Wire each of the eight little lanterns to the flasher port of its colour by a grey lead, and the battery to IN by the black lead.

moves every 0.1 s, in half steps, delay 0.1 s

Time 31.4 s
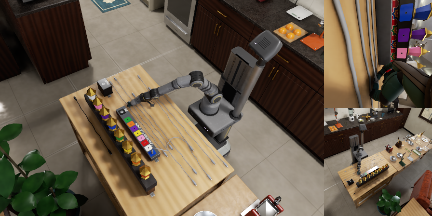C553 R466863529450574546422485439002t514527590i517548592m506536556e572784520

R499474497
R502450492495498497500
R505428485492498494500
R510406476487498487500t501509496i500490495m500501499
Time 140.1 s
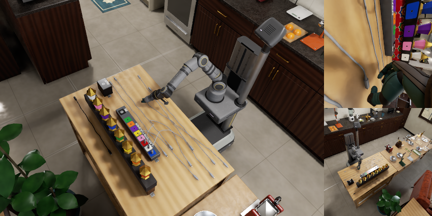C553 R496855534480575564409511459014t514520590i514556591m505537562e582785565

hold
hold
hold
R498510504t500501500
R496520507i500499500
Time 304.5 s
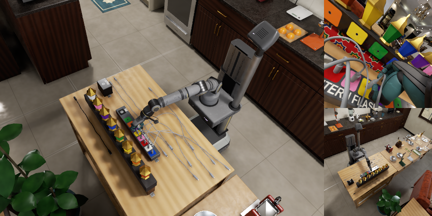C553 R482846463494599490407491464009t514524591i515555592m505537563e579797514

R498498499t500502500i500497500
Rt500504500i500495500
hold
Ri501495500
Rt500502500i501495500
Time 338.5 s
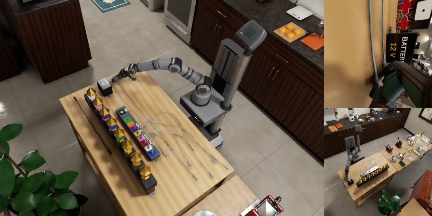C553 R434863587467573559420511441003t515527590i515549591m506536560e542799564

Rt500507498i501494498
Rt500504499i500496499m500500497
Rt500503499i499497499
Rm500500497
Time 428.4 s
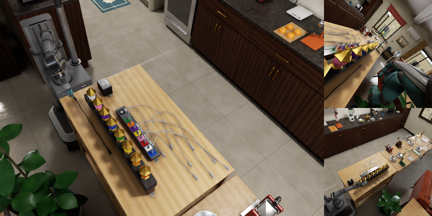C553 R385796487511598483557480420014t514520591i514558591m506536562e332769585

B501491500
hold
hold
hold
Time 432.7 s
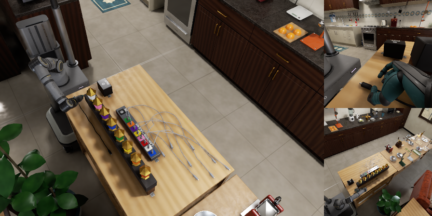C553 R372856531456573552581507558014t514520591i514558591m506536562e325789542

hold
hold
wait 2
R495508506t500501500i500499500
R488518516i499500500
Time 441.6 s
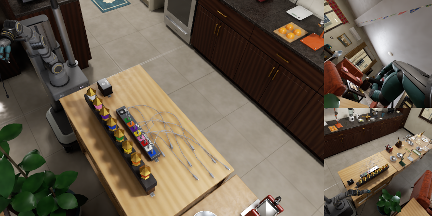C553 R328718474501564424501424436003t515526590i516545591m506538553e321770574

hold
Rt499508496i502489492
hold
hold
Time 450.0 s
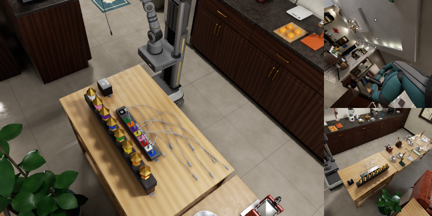C553 R393719690424565500435424500005t515525591i517546591m506538553e493770695

B502545500
B503553500
B503559500
B504565501
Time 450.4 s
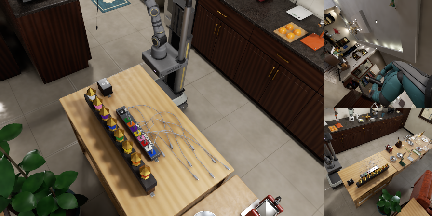C553 R401719676424565500435424500004t515525591i516545591m506538553e502770681

B504570501
B504573501
B504575500
B504577500
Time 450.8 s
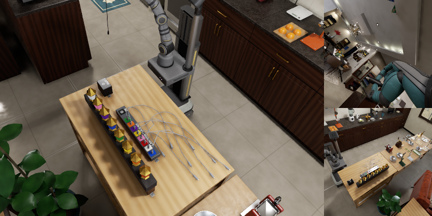C553 R418719649424564500436424500004t515525590i516545591m506538553e516770657

B505577500
B505576501
B504573501
B504570501
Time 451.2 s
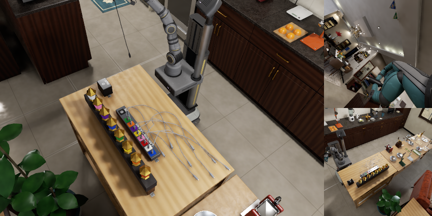C553 R433719622424564500436424500004t515525590i516545591m506538553e532770631

B503565500
B503560500
B503553500
B503546501
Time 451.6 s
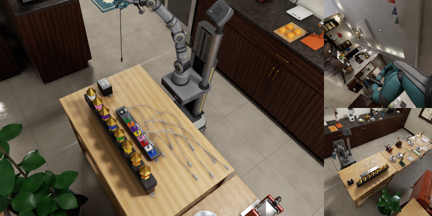C553 R445718603424564500436424499004t515525590i516545591m506538553e546770608

B502538501
B502529500
B501520500
B501511500
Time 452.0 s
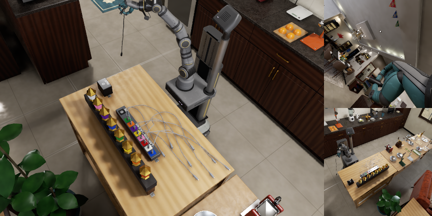C553 R455718588423564500436423499004t515525590i516545591m506538553e554770594

hold
hold
hold
hold
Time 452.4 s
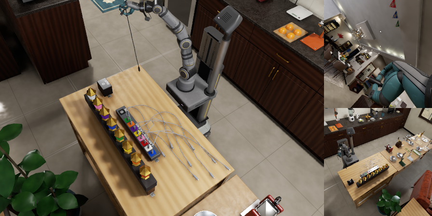C553 R455719587424564500436424499004t515525590i516545591m506538553e556770592

hold
hold
hold
hold
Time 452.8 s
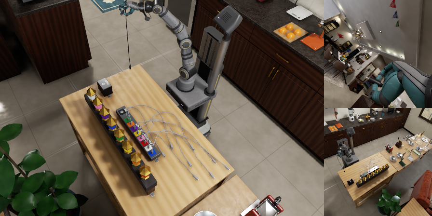C553 R455719587424564500436424499004t515525590i516545591m506538553e556770592

hold
hold
hold
hold
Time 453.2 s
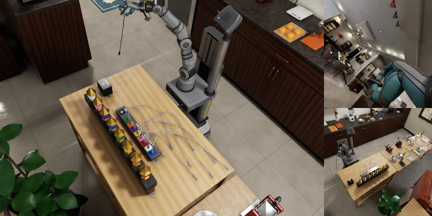C553 R455719587424564500436424499004t515525590i516545591m506538553e556770592

hold
hold
hold
R507504486
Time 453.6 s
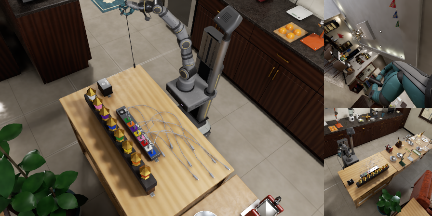C553 R455719587424564500436424499004t515525590i516545591m506538553e556770592

R516510468
R531520440
R540530417
R544544404
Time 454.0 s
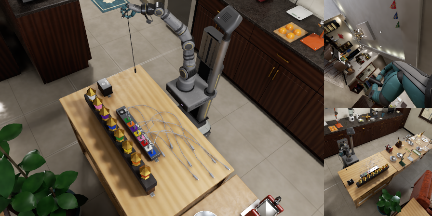C553 R457720582423564499436423499004t515525590i516545591m506538553e561769588

R543556397
R534572401
R522584404i501495498
R504598413501498498500
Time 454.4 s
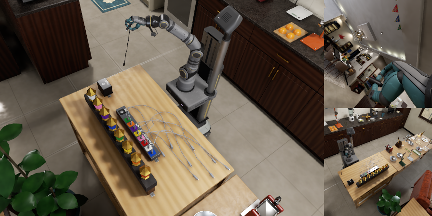C553 R465728565423564500436423499004t515525590i516545591m506538553e576771572

R492608421503496499500
R485614426506492501500
R483616430510488503500
R484612432517482506500
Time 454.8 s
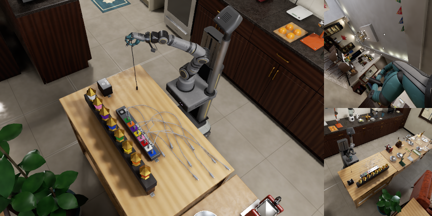C553 R465748550423564499436423496004t515525590i516546591m506538553e585775564

R486610438524476509500
R487602445528470511500
R487596449531468510500
R488592452531466510500
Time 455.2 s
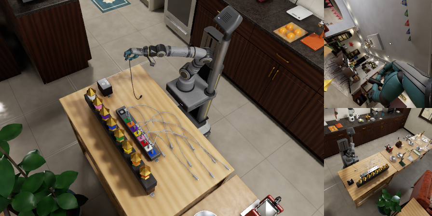C553 R462766539420559496443421477004t515525590i516546591m506538553e589775566

R488590452532466511500
R488590452531466513500
R487588454531468513500
R489584455531468513500
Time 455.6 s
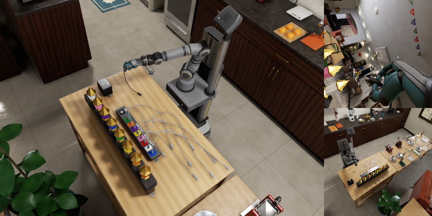C553 R461779532417555492453424455004t515525590i516546591m506538553e584771577

R490580457532468511500
R493576459532466511500
R493572463531466510500
R496566467530466512500
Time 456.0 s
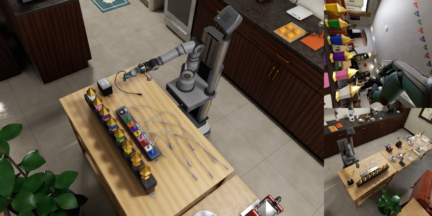C553 R459795523415551485471433432004t515525590i516546591m506538553e575769582

R497560470531466513500
R498556472531466513500
R498554472532468511500
R499552475532468511500
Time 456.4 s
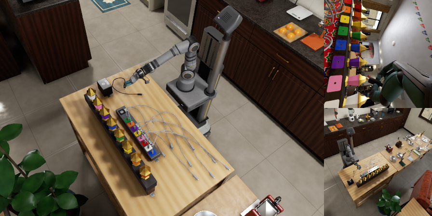C553 R459805518415548477491445417004t515525590i516546591m506538553e567769584

R498552477532468511500
R498552477531466513500
R498552477531466513500
R499552475531466513500
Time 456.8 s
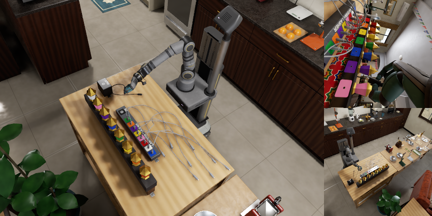C553 R459814513417547470511462408004t515525590i516546591m506538553e559770584

R499550475531468513500
R499550475532468511500
R498552477532468511500
R494558475529470509500
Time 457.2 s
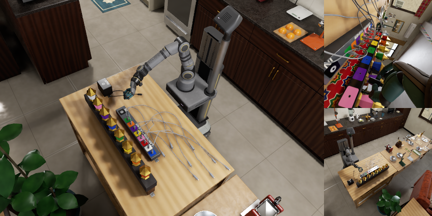C553 R459821509419546464529478407004t515525590i516546591m506538553e551771585

R488566474526474510500
R484570474521478508500
R480570477514484507500
R479562483509490504500
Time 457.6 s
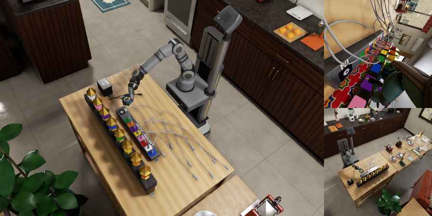C553 R457833504423548458546496411004t515525590i516546591m506538553e541775584

R482550487505494503500
R488534492
R494520495
R496508498t500505498i500494498
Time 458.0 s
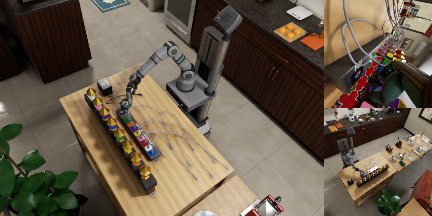C553 R454842502424548457549500413004t515525590i516546591m506538553e534780583

hold
hold
Rt500506497i501493496
hold
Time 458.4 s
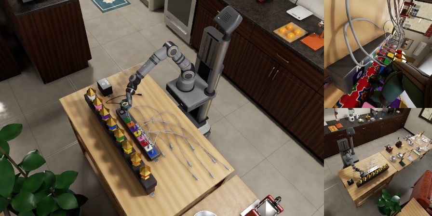C553 R454842502424548457549500413004t515525591i515546592m506538553e533780583

hold
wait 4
R499502502501500498500t501505498
R499504502503500495500i502493497
R499506502503500493500
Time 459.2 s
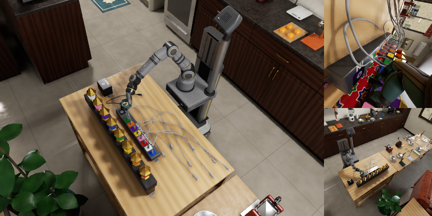C553 R454843502424548457549500413004t515526590i515546592m506538553e533780583

R498508499504500491500i501493497
R497508501504500491500t500505498
R496510500503500488500
R498508499503500488500
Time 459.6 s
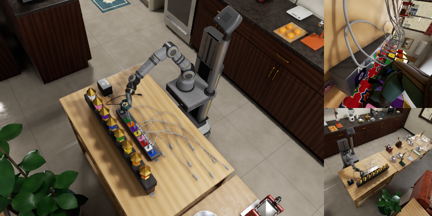C553 R454844502426553458549500413004t515526591i515546593m506538553e532781582

R498510499503500488500
R498508499504500491500
R498510499504500491500m500500501
R498510499
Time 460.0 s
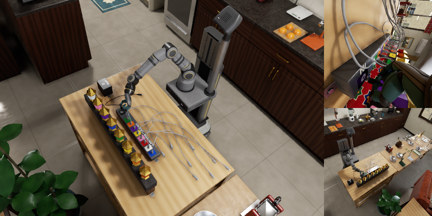C553 R454846502429558459549498413004t515526591i515546593m506538553e531782581

R499510502
R499510502
R500510500
hold
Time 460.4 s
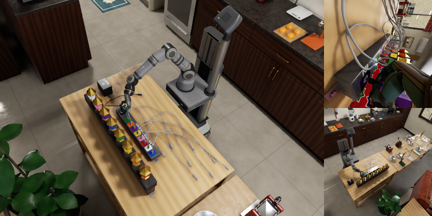C553 R454848502431561460549498413004t514526591i515546593m506538553e531782580

Rt501506498i502492496
Rt502507497i502491495
Rt502508497i502490494m500500499
Rt502509496i501489493
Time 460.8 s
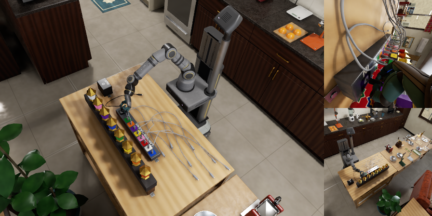C553 R454848502431561460549498413004t514526590i516546593m506538553e530782580

hold
Rt502510496i502488493
hold
R498504504498500499500t503516492i504483489m500500501
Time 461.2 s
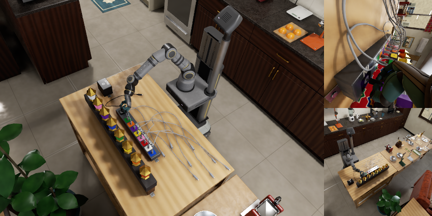C553 R454848502431561460549498413003t513526590i516546592m506538553e530782580

R496502505493500497500t504524485i505477480
R496502505491500496500t505527481i506475476
Ri507475475
R496504503495500497500t506528480
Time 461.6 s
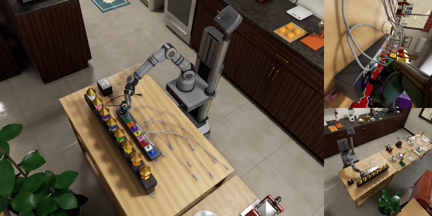C553 R454848502432560458549495413003t513526590i516545592m506538553e530783580

R499506502494500495500i507474475m500500499
R499508502492500494500
R499512502492500494500
R497514501493500497500
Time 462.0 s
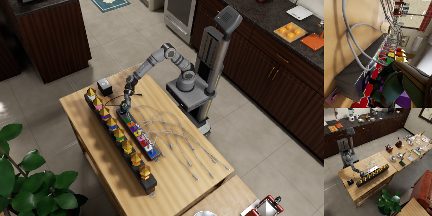C553 R454848502433560456549491413002t513527591i515546593m506538553e529783581

R498516499495500497500
R498518499
R500518500
R499520502
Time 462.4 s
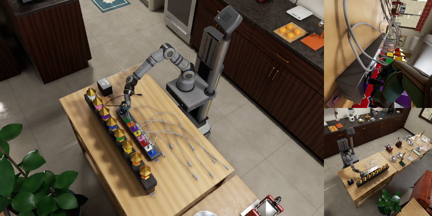C553 R454849502434560454549487414002t512527590i515546593m506538552e528784582

R497520501
R496520503
hold
R495518502
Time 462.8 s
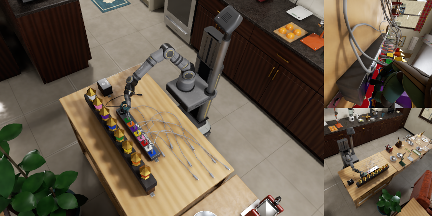C553 R454850502434559453549487414002t510528590i515546593m506538552e527785582

hold
hold
hold
hold
R494518504501500494500
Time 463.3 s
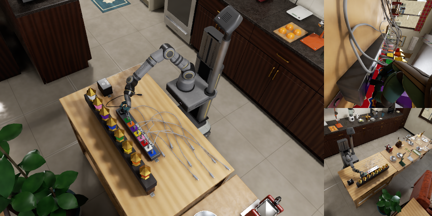C553 R454850502434560453549487414001t509528590i515546593m506538552e527785582

R494518504499500488500
R492520503499500484500
R492520503499500484500
R494518504
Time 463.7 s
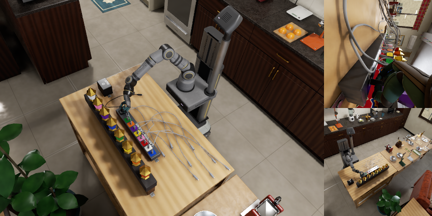C553 R454851502438563453548483414001t510528590i515546593m506538552e527785582

R495520502
hold
hold
R496510503
R496500503t509526481
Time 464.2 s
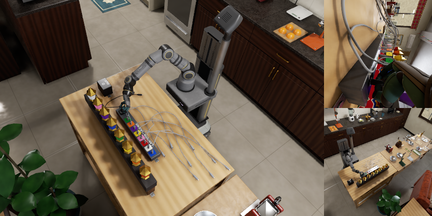C553 R453851502440565453548481414001t509528590i515546593m506538552e526786581

Rt508520489i505480483m500499502
R496500503t506507497i501497494m500498506
Rt505494500i499511498m500499506
Rt504492500i498513499m500499507
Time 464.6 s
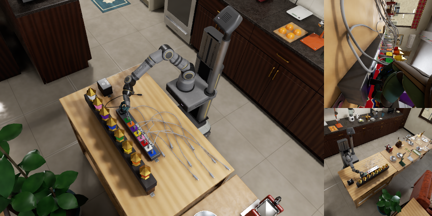C553 R453851502440565453548481414001t510528590i516546592m506537555e526786581

Rt503491501i498512500m500500504
Rt501495501i499506501m499500504
Rt500499500i500501500m499501504
R500500500m499501505
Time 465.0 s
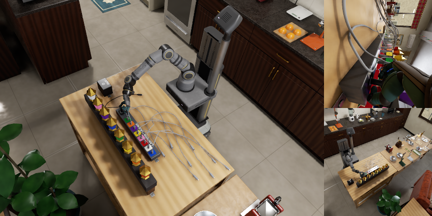C553 R453851502440565453548481414016t515520591i514560591m505536560e526786581

R507500508i500498500m500501505
R521500517m500501505
R535498528m500501503
R548492539m500500499
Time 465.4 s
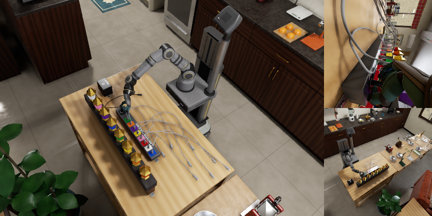C553 R455851504440565453547481414015t514520590i514558591m505537565e527785582

R556472545
R558450546
R554432539m500500498
R547432536
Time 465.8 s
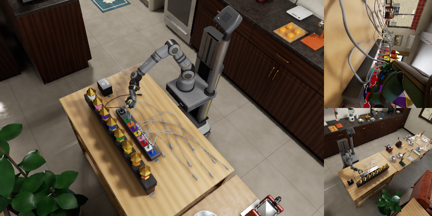C553 R464845511440565453547481414014t514520590i514558591m505537564e536778585

R536444526
R524460518
R513476511
hold
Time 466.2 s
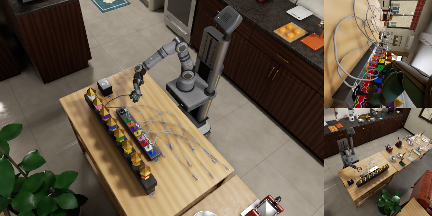C553 R470837515440565453547481414014t514520590i514558591m505537562e548772586

hold
hold
hold
hold
R500494500e498494504
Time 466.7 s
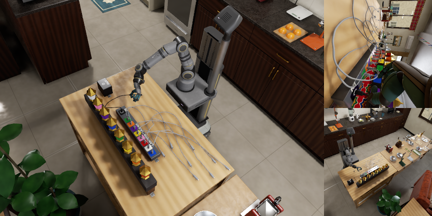C553 R471835516440565453547481414014t514520590i514558591m505537562e549772586

R500482500e498482504
R499466502e498466504
R497452501e500454500
R498438499e504446500
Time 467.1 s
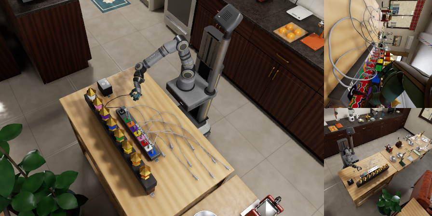C553 R471832516440565453548481414014t514520590i514558591m505537562e549770586

R498436499e504444500
R500436500e504444500
R500442500e502446501
R500448500e500448500
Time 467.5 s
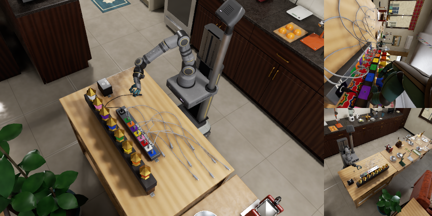C553 R471821516440565453548481414014t514520590i514558591m505537562e550760586

R498450499e500448500
R497450501e500448500
R497448501e500448500
R499448502e500448500
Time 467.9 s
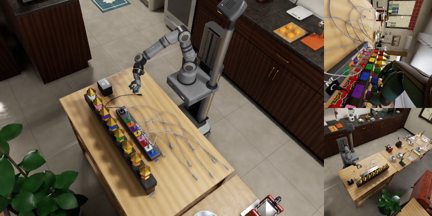C553 R471812516440565453547481414014t514520590i514558591m505537562e550752586

R500448500e500448500
R500450500e500448500
R500450500e500448500
R500452500e500448500
